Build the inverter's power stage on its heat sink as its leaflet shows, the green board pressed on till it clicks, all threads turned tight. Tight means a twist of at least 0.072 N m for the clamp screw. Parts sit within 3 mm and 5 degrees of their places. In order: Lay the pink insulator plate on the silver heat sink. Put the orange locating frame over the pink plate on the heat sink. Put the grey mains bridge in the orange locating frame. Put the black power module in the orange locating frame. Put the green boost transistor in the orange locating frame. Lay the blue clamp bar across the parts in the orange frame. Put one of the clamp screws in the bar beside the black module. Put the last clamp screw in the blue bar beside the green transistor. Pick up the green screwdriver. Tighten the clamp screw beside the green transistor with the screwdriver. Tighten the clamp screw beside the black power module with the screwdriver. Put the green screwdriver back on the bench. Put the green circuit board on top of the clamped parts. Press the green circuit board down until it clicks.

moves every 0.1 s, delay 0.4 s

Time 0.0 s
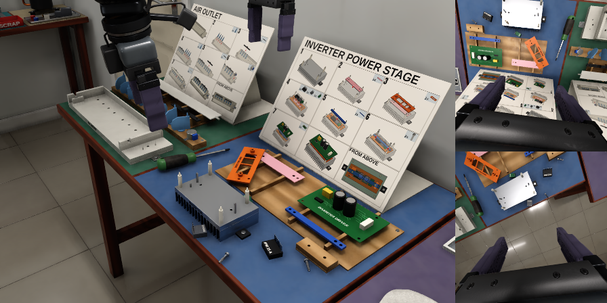C530 R466575411512599507538502407094e386493402 L520569483498600491447506584094e445524535

hold
R500497500
R500492500e501494495
R500486500e501489491
R500481500e502486489
R500482500e502486490
R500485499e502488492
R500491500e501492495
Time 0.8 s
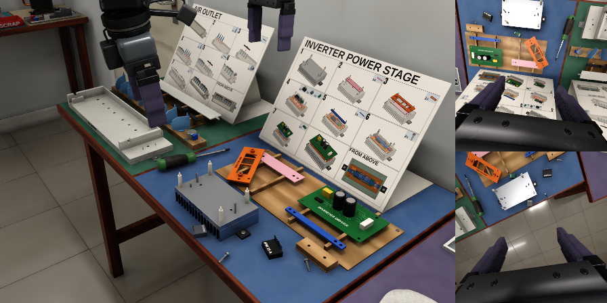C530 R466573411512599507538502407094e386492401 L520569483498600491447506585094e445524535

R500496500
hold
hold
hold
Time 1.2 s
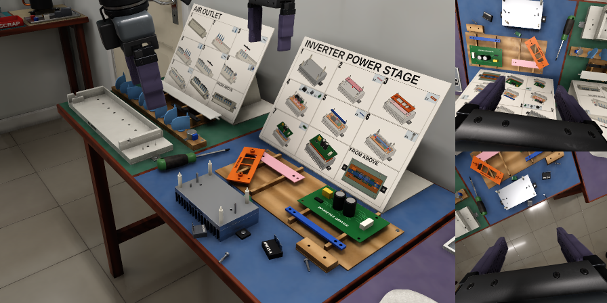C530 R466565411512599507538502407094e387486396 L520569483498600491447506585094e445524535

B501498504
B503495509
B506491516
B509487522
B511484528
B513481534
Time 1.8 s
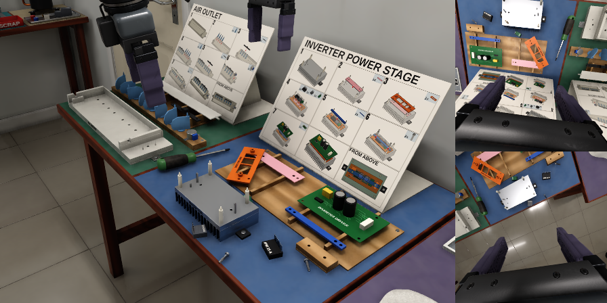C530 R466565411512599507538502408094e387485396 L520569483498600491447506584094e444524535

B515477539
B517474545
B519472550
B522470555
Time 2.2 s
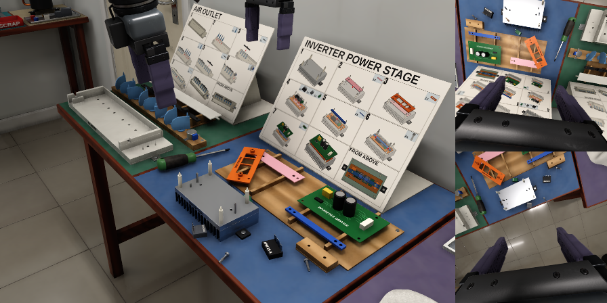C530 R470565410511599508544502410094e392485389 L519569485498600491441506581094e440524532

B524467559
B525464564
B527462568
B528461571
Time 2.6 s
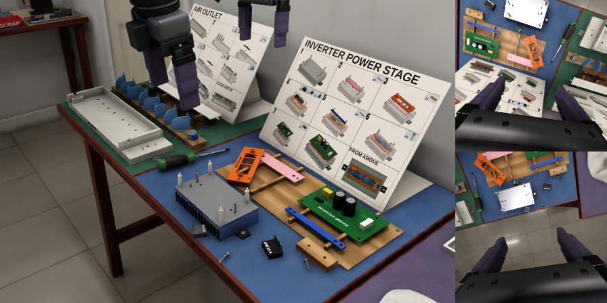C530 R478565408510599509556502417094e404485377 L517569489500600491431506572094e432524524

B530459574
B531458577
B532457579
B533456581
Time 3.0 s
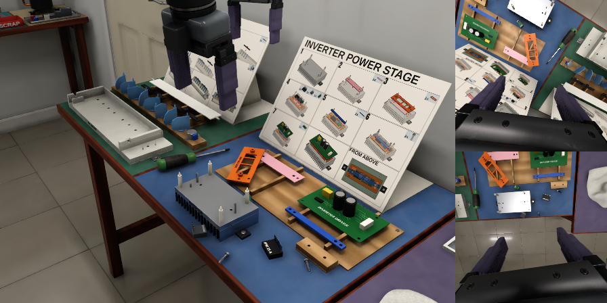C530 R489565406508599511569502428094e424485362 L513569493501600491420506559094e423524512

B533455582
B533454583
B534454583
B534454584
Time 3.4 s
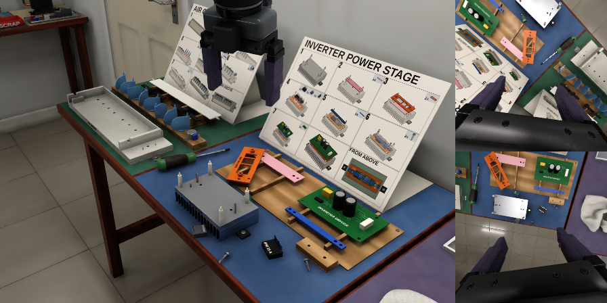C530 R506565408505599513585502448094e451485349 L506569498504600492407506536094e415524495

B534455583
B533455582
B532456580
B532456579
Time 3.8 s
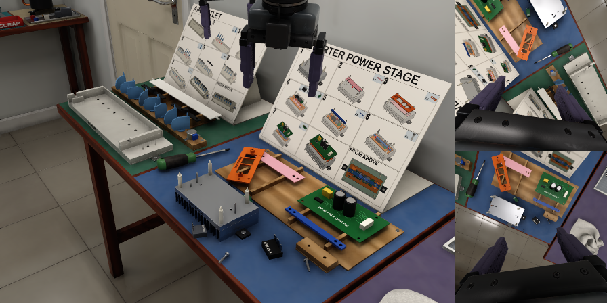C530 R520565414502599513596502472094e483485343 L498569501505600493401506512094e411524475

B531458576
B530460573
B528462570
B526463567
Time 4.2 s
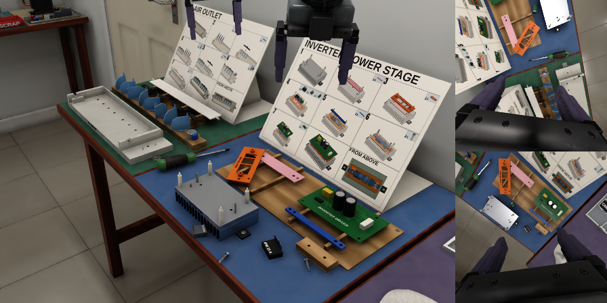C530 R534565424498599513600502497094e515485345 L490569502507600494401506486094e412524455

B524465563
B523467558
B521470553
B519473549
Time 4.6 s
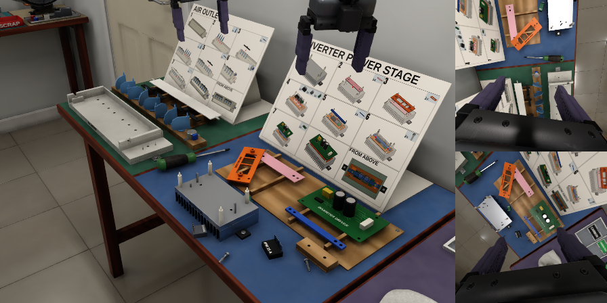C530 R543565435495599513598502519094e543485354 L483569502508600496407506464094e418524438

B517476544
B514479538
B512482532
B510485526
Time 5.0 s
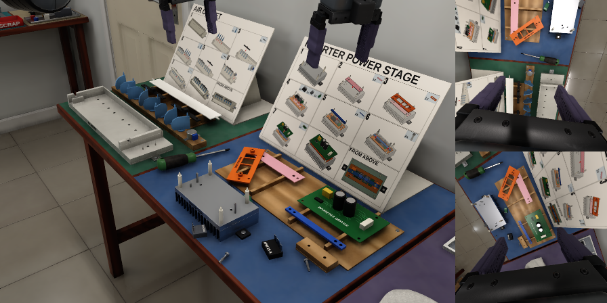C530 R549565445493599512593502537094e563485366 L477569500509600498415506448094e425524425

B508488520
B505491514
B503495508
hold
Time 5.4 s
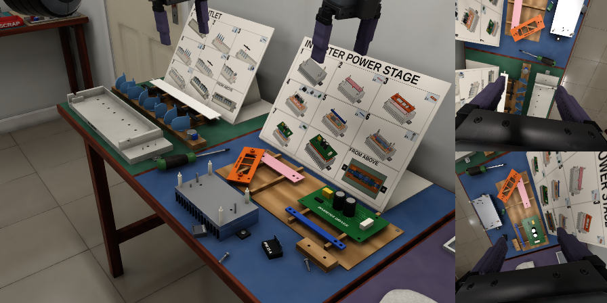C530 R551565452492599511588502548094e575485375 L474569498509600499422506438094e430524417

hold
hold
hold
hold
